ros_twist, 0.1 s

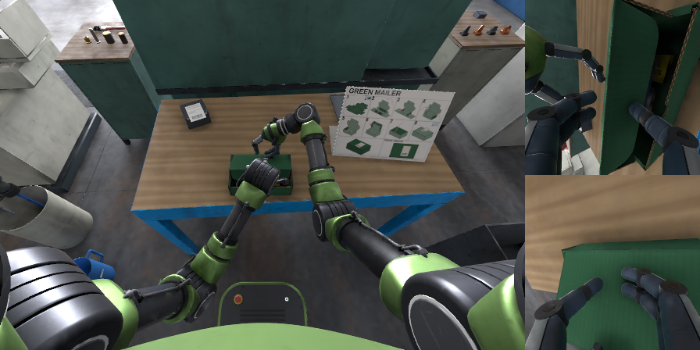R 636 -1 949, -3 38 -93, 0 -93 -38, 23, tips 0 -21 145, 12 20 147, -12 18 146. L 539 1 966, 81 1 -59, -59 -1 -81, 42, tips 0 30 146, 12 -29 146, -12 -29 146. Base. Head 0 58. Camera 103 -1 1637, 53 0 -85, 0 -100 0

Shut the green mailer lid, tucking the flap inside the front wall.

right_twist: {linear: {x: 0.000, y: 0.000, z: 0.000}, angular: {x: 0.00, y: 0.00, z: 0.00}}
right_gripper: {position: 0.025}
right_thumb: {thumb_x: 0.000, thumb_y: 0.000, thumb_z: 0.000}
right_index: {index_x: 0.000, index_y: 0.000, index_z: 0.000}
right_middle: {middle_x: 0.000, middle_y: 0.000, middle_z: 0.000}
left_twist: {linear: {x: -0.005, y: 0.005, z: -0.001}, angular: {x: 0.00, y: 0.00, z: 0.00}}
left_gripper: {position: 0.040}
left_thumb: {thumb_x: 0.000, thumb_y: 0.000, thumb_z: 0.000}
left_index: {index_x: 0.000, index_y: 0.031, index_z: 0.003}
left_middle: {middle_x: 0.000, middle_y: 0.032, middle_z: 0.007}
cmd_vel: {linear: {x: 0.000, y: 0.000}, angular: {z: 0.00}}
head: {pan: 0.00, tilt: 0.00}
